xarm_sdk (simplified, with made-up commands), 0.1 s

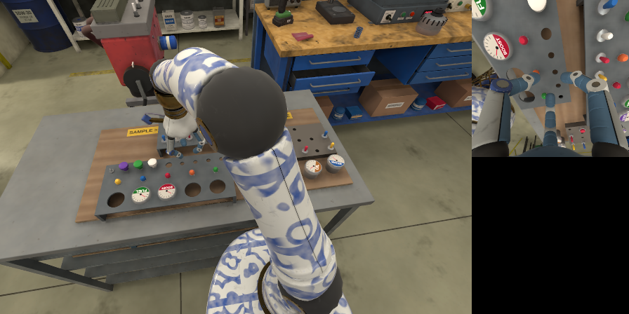R 468 230 1006, -1 1 -100, 73 -69 -1, 39, tips 0 -28 147, 24 13 147, -24 14 147. Base. Camera 13 140 1543, 60 -9 -80, -14 -99 0
arm.set_servo_cartesian([468.5, 229.7, 1005.9, -179.3, 0.0, 46.7])
arm.set_gripper_position(234)
arm.move_thumb(0.0, -27.7, 146.5)
arm.move_index(24.2, 13.5, 146.5)
arm.move_middle(-23.7, 13.7, 146.6)
base.move(0.0, 0.0, 0.0)

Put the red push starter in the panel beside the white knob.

arm.set_servo_cartesian([479.3, 175.5, 1005.9, -179.6, 0.3, 46.6])
arm.set_gripper_position(236)
arm.move_thumb(0.0, -27.6, 146.6)
arm.move_index(24.3, 13.6, 145.8)
arm.move_middle(-23.6, 13.6, 145.9)
base.move(0.0, 0.1, 0.0)
